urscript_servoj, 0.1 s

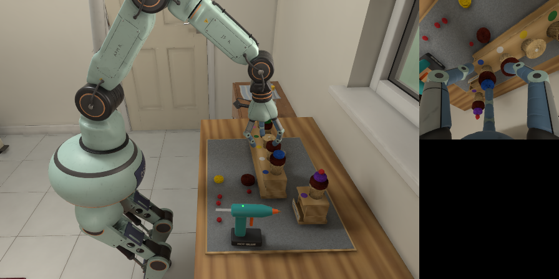R joints 9 21 101 3 43 -35, 496 -73 963, 11 0 -99, 91 41 10, 62, tips 0 -39 147, 34 20 147, -34 20 147. Torso joints 259. Base. Camera 305 -843 1487, 1 83 -56, 100 -3 -3
servoj([0.1499, 0.3675, 1.7631, 0.0496, 0.7542, -0.6069])
rq_move(143)
set_thumb([0.000, -0.039, 0.147])
set_index([0.034, 0.020, 0.147])
set_middle([-0.034, 0.020, 0.147])
set_torso([0.259])
set_base([0.000, 0.000, 0.0000])

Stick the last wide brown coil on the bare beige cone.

servoj([0.1220, 0.3677, 1.9615, 0.0578, 0.4980, -0.3401])
